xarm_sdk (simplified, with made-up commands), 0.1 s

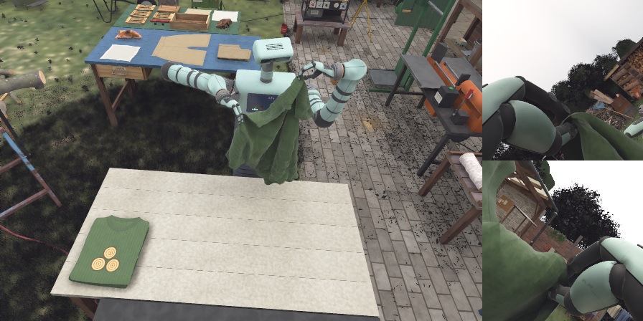R 477 -117 580, 54 43 -72, 68 28 67, 0, tips 14 38 102, 19 45 105, 5 43 104. L 423 106 763, 13 -75 -64, -10 63 -77, 0, tips 16 -39 102, 19 -50 106, 5 -48 104. Base. Camera 1444 -91 1372, -69 -1 -73, -6 100 4
right.set_servo_cartesian([477.0, -116.7, 580.0, 137.0, -8.0, 120.1])
right.set_gripper_position(0)
right.move_thumb(14.2, 37.7, 102.4)
right.move_index(18.5, 45.4, 105.4)
right.move_middle(4.9, 42.9, 103.8)
left.set_servo_cartesian([422.9, 106.2, 763.1, -130.0, 0.1, -170.5])
left.set_gripper_position(0)
left.move_thumb(16.4, -38.5, 101.7)
left.move_index(18.5, -50.4, 105.6)
left.move_middle(4.8, -47.6, 104.2)
base.move(0.0, 0.0, 0.0)

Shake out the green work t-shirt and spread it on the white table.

right.set_servo_cartesian([476.0, -126.8, 601.0, 139.4, -3.2, 114.3])
right.move_thumb(18.1, 69.8, 80.8)
right.move_index(15.8, 18.4, 89.3)
right.move_middle(4.0, 31.8, 97.5)
left.set_servo_cartesian([427.4, 116.9, 758.3, -132.5, -0.4, -164.5])
left.move_thumb(19.0, -69.3, 80.7)
left.move_index(15.7, -23.0, 90.5)
left.move_middle(4.4, -36.5, 98.1)
base.move(-0.1, 0.0, 0.0)
